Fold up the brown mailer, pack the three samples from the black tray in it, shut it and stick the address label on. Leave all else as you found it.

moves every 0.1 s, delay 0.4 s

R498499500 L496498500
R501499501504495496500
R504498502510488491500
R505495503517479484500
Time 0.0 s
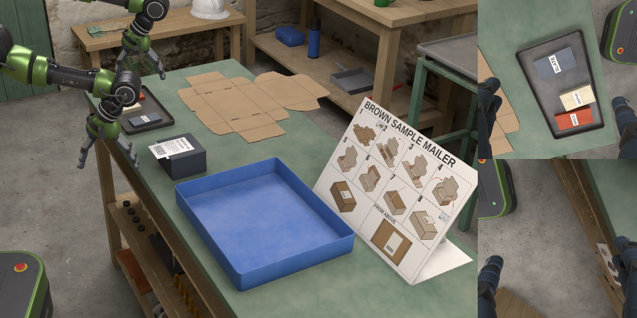C533 R412730606500600500600500506126t500425646i512574647m488574647e348643602 L421710706500600500400500494126t500575645i512426647m488426647e356624707

R504490503521472480500
R499483502521467477500
R492476501519463475500
R484470500516461474500
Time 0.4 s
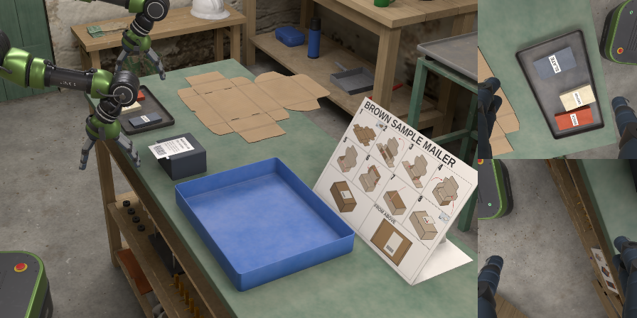C533 R414730606505600507599494514126t500425646i512574647m488574647e346645601 L421710706500600500400500494126t500575645i512426647m488426647e357624707

R475465498512459474500
R466461496508458474500
R458458494504458475500
R451455492500457475500
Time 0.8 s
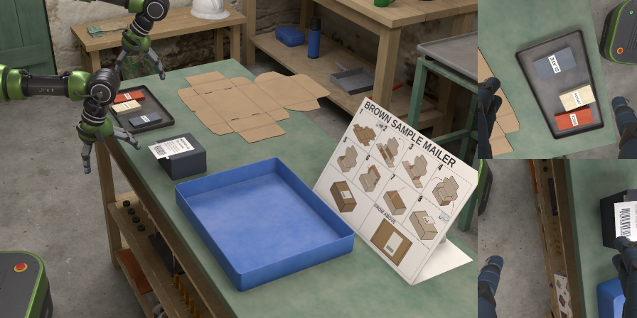C533 R414724608522591535582463544126t500425646i512574647m488574647e332657597 L420710706500600500400500494126t500575645i512426647m488426647e357624707

R445454490496457476500
R443455488493460477500
R445459488491464480500
R458469491492474486500
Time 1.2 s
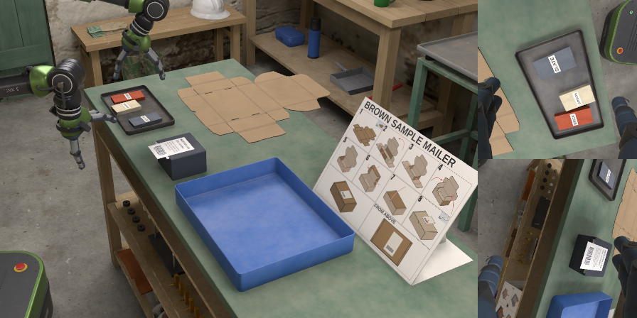C533 R403711607525579555539439569126t500425646i512574647m488574647e312665595 L420710706500600500400500494126t500575645i512426647m488426647e357623707

R475483495495485492500
hold
hold
R500499500500499500500
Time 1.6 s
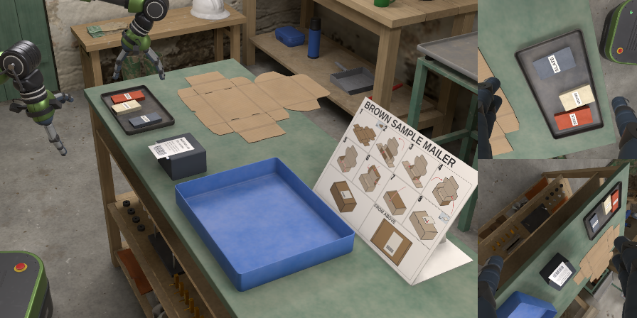C533 R385697602519578559490441580126t500425646i512574647m488574647e293670596 L420710706500600500400500494126t500575645i512426647m488426647e357623707

hold
hold
hold
B499503498
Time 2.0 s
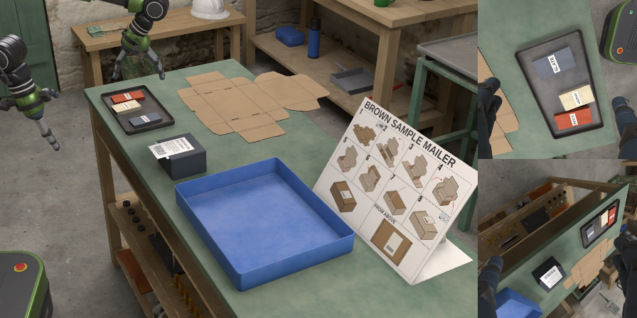C533 R381694602518579559480445581126t500425646i512574647m488574647e287670597 L420710706500600500400500494126t500575645i512426647m488426647e357623707

B499509495
B498515492
B497521489
B495527486
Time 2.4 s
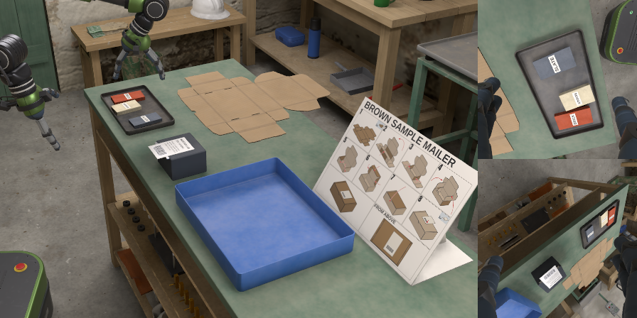C533 R381694602517579559479444581126t500425646i512574647m488574647e288670596 L420710706500600500400500494126t500575645i512426647m488426647e357623707

B495533483
B494537481
B493542478
B493547475
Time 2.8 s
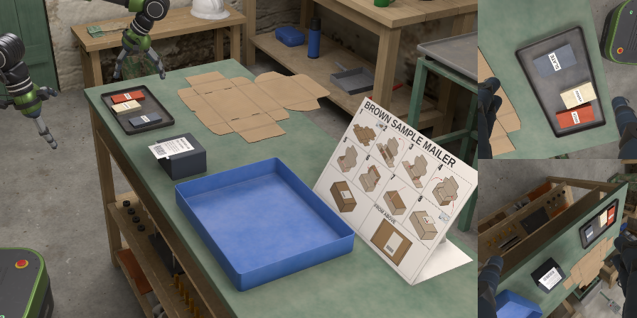C533 R379694605519579559482444581126t500425646i512574647m488574647e285670601 L420710708500600500400500496126t500575645i512426647m488426647e357623711

B493552473
R499499502 B492555471
B491559469
B491563467
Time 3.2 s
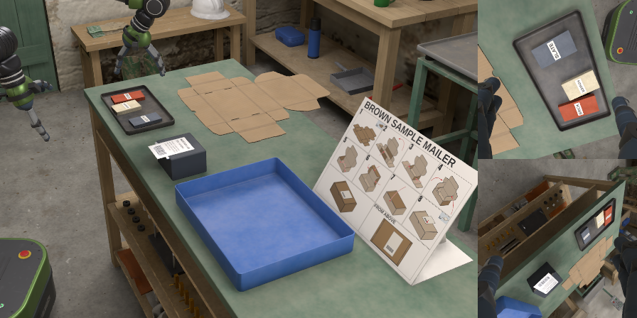C533 R372694614522579557487444582126t500425646i512574647m488574647e279670615 L420710715500600500400500502126t500575645i512426647m488426647e357623720

B491566466
B491567465
B491569464
B490571462
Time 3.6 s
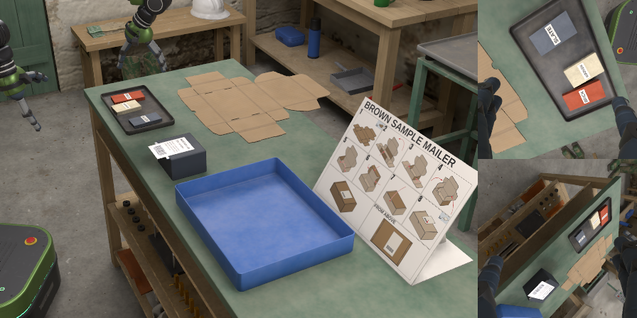C533 R363694629527579555494444583126t500425646i512574647m488574647e271670637 L420710724500600500401500511126t500575645i512426647m488426647e358623735

B490572462
B490572462
B490572462
B490571462
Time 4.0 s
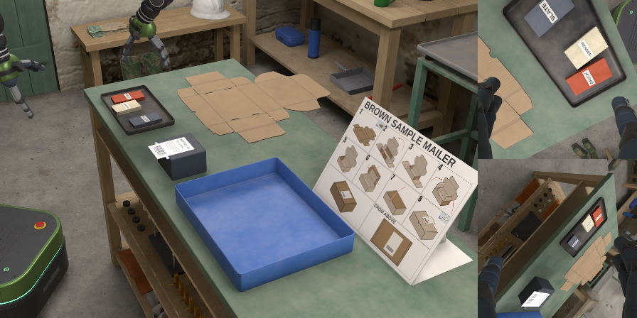C533 R355694647533579552503444583126t500425646i512574647m488574647e265670664 L422710736500600500402500522126t500575645i512426647m488426647e361623753

B490570463
B491568464
B491566465
B491564467
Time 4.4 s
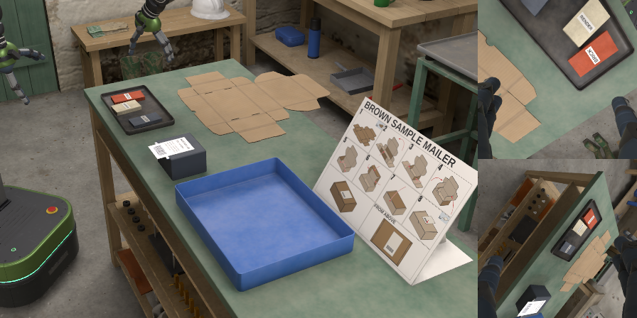C533 R348694667539579547512444582126t500425646i512574647m488574647e261670694 L425710747500600500406500533126t500575645i512426647m488426647e366623771

B491561469
B492557470
B492553472
B493549474
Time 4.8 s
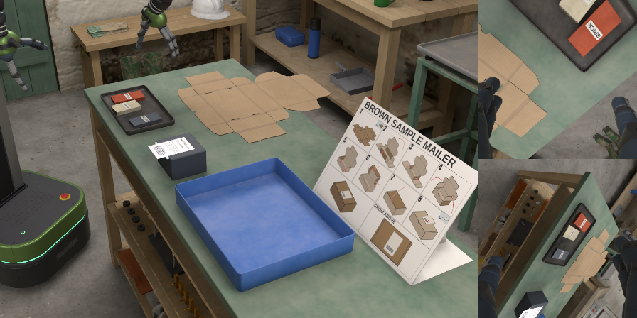C533 R344694686544579543521445580126t500425646i512574647m488574647e260670723 L429710758500600500410500543126t500575645i512426647m488426647e373623788

B494545476
B494540479
B494534482
B495528485
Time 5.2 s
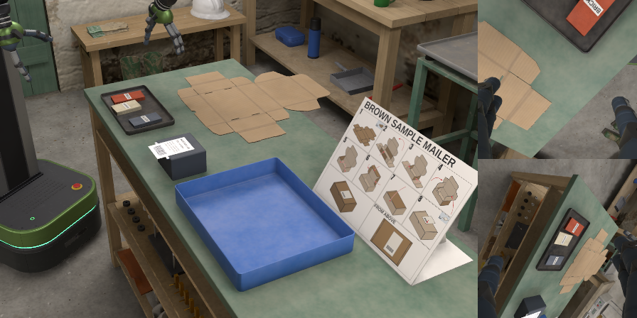C533 R343694703547579539528445578126t500425646i512574647m488574647e262670747 L433710767500600500414500550126t500575645i512426647m488426647e380623802

B497523488
B497518491
B498512494
hold
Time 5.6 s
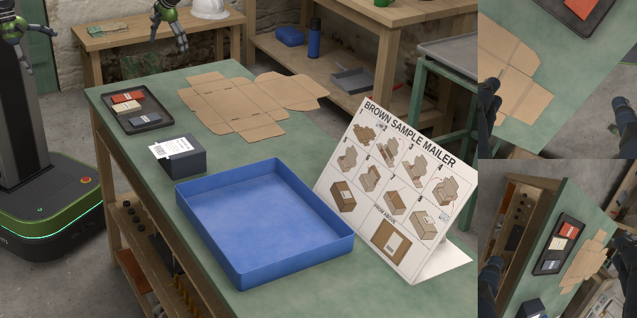C533 R342694714549579536533445577126t500425646i512574647m488574647e264670764 L437710772500600500417500556126t500575645i512426647m488426647e386623811

hold
hold
hold
hold
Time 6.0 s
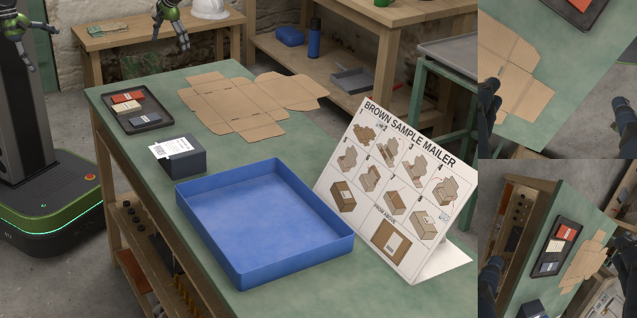C533 R342694718550579535535445576126t500425646i512574647m488574647e266670772 L438710775500600500418500558126t500575645i512426647m488426647e389623815

hold
hold
hold
hold
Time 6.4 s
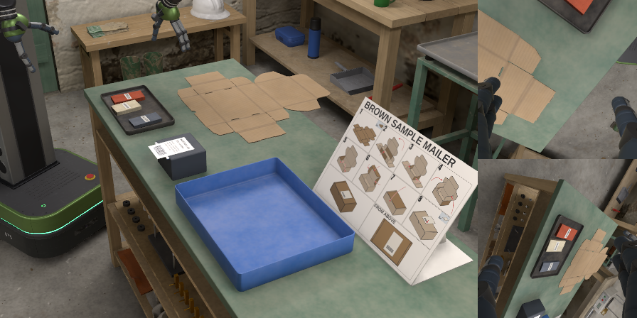C533 R342694717550579535535444576126t500425646i512574647m488574647e266670772 L438710774500600500418500557126t500575645i512426647m488426647e389623815

hold
hold
B501504498
B503510496
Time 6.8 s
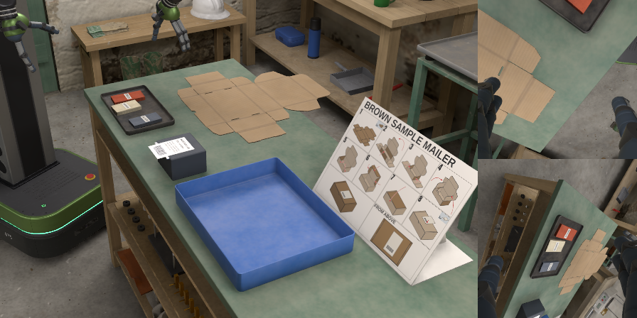C533 R342694718550579535535445576126t500425646i512574647m488574647e266670772 L438710774500600500418500557126t500575645i512426647m488426647e389623815

B505517493
B507523491
B509530489
B510536487
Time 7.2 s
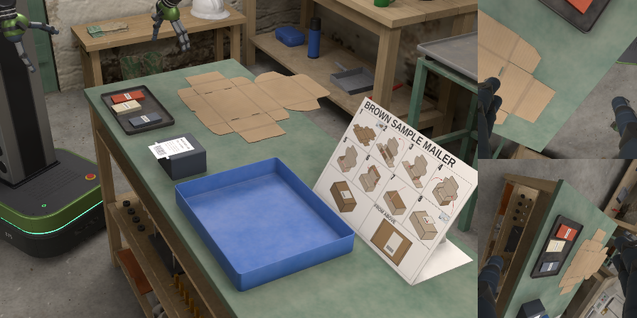C533 R342694718551579535535444575126t500425646i512574647m488574647e266670773 L438710774500600500418500558126t500575645i512426647m488426647e390623815

B512541484
B514545481
B515550480
B516554478
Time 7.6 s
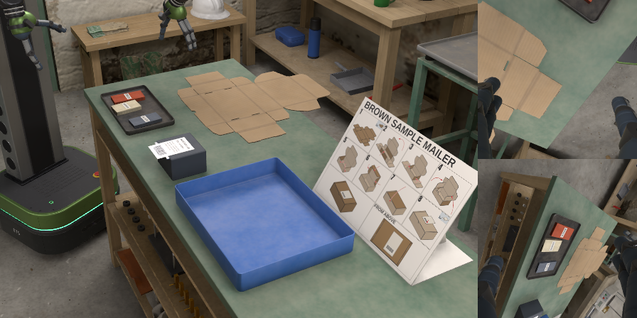C533 R348694723552579533537444574126t500425646i512574647m488574647e273670779 L445710777500600500420500560126t500575645i512426647m488426647e397623819

B518558477
B519562475
B520565475
B520567473
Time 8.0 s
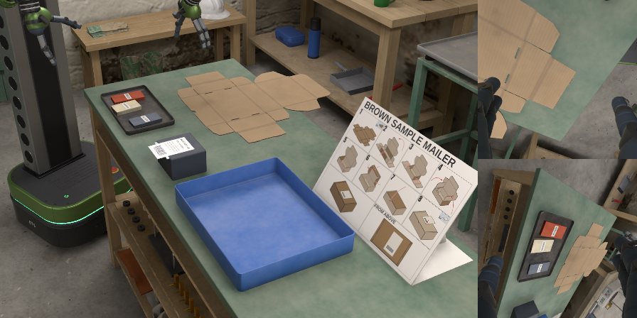C533 R358694732553579531541444572126t500425646i512574647m488574647e285670791 L458710780500600500424500564126t500575645i512426647m488426647e412623824

B521569473
B521570472
B522570472
B522570472
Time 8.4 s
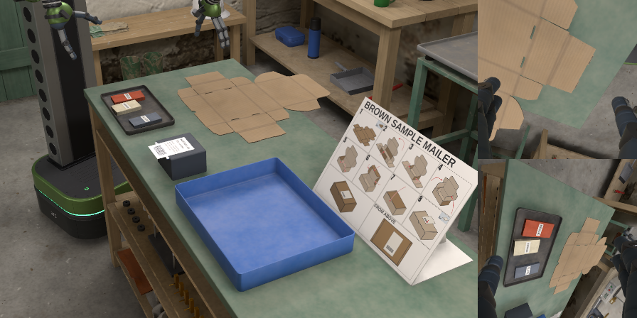C533 R373694743555579526546444569126t500425646i512574647m488574647e304670808 L476710784500600500429500570126t500575645i512426647m488426647e433623831

B522570472
B521569473
B520567474
B520564475
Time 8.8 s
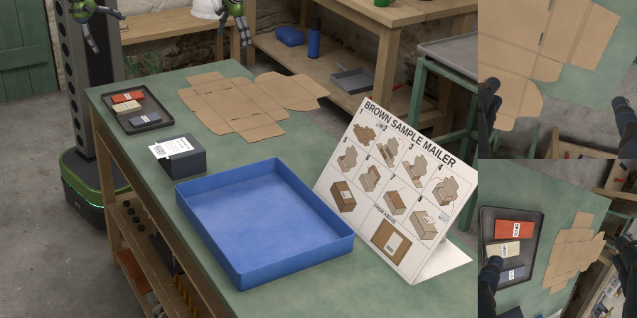C533 R390694755557579522552444565126t500425646i512574647m488574647e327670824 L497710786500600500435500576126t500575645i512426647m488426647e457623837

B519561475
B518557477
B516554478
B515549480
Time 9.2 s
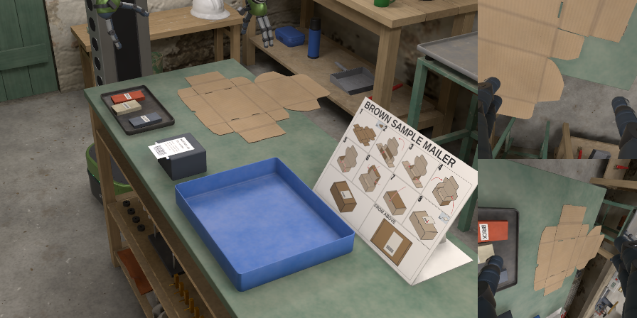C533 R408694764559579517557445561126t500425646i512574647m488574647e351670839 L517710787500600500441500581126t500575645i512426647m488426647e481623841

B513545482
B511539485
B510534487
B508528489
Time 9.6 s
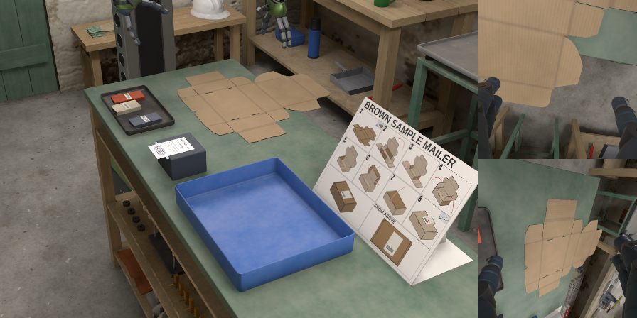C533 R424694771560579513561445556126t500425646i512574647m488574647e372670850 L534710786500600500447500585126t500575645i512426647m488426647e502623843

B506522491
B504516494
B503509496
hold
